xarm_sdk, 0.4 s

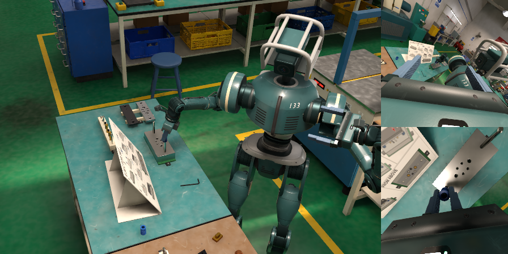R 97 -523 142, 4 -28 -96, -99 -13 0, 23. L 375 162 608, -20 -97 -11, -90 14 41, 110. Base. Camera 1555 144 1367, -76 -28 -59, -37 93 4
right.set_servo_cartesian([97.5, -522.6, 142.0, -179.7, -16.4, -82.6])
right.set_gripper_position(175)
left.set_servo_cartesian([374.8, 162.5, 607.7, 104.7, -64.7, -25.0])
left.set_gripper_position(850)
base.move(0.0, 0.0, 0.0)

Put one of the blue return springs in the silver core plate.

right.set_servo_cartesian([98.1, -522.7, 88.1, -179.6, -16.5, -82.6])
right.set_gripper_position(0)
left.set_servo_cartesian([374.8, 162.4, 607.7, 104.6, -64.7, -25.0])
base.move(-0.1, 0.0, 0.0)
